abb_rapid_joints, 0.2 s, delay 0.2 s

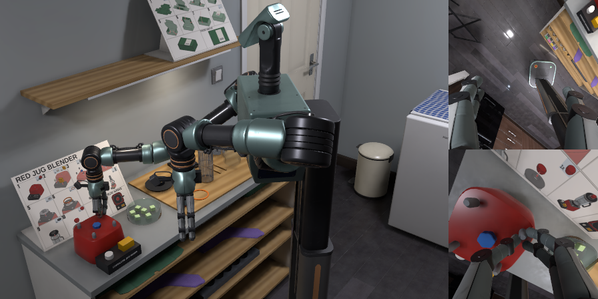R joints 49 -4 42 -3 -90 101, 649 -197 120, 0 -1 -100, -13 -99 1, 4, tips 0 -12 146, 12 12 147, -12 5 145. L joints 13 121 139 -59 77 -48, 314 327 445, 0 0 -100, 0 -100 0, 126, tips 0 75 145, 12 -74 147, -12 -74 147. Torso joints 882. Base. Camera 291 1334 1158, -7 -88 -46, -100 8 -2
T_ROB_R: MoveAbsJ [48.6,-4.1,42.0,-3.1,-90.3,100.6], vmax, fine, tool0;
T_ROB_R: g_MoveTo 3.7;
T_ROB_R: Set_thumb [0.0,-12.1,145.8];
T_ROB_R: Set_index [11.5,12.3,147.1];
T_ROB_R: Set_middle [-11.5,5.3,145.5];
T_ROB_L: MoveAbsJ [13.0,120.7,139.0,-59.4,76.9,-48.2], vmax, fine, tool0;
T_ROB_L: g_MoveTo 126.1;
T_ROB_L: Set_thumb [0.0,75.1,145.4];
T_ROB_L: Set_index [11.5,-74.1,146.5];
T_ROB_L: Set_middle [-11.5,-74.1,146.5];
Set_torso [882.0];
Set_base [0.0,0.0,0.0];

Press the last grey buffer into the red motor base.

T_ROB_R: g_MoveTo 4.3;
T_ROB_R: Set_thumb [0.0,-13.1,145.8];
T_ROB_R: Set_index [11.5,13.3,147.1];
T_ROB_R: Set_middle [-11.5,6.3,145.5];
T_ROB_L: MoveAbsJ [13.0,120.8,139.0,-59.4,76.8,-48.2], vmax, fine, tool0;
Set_base [0.1,0.0,0.0];
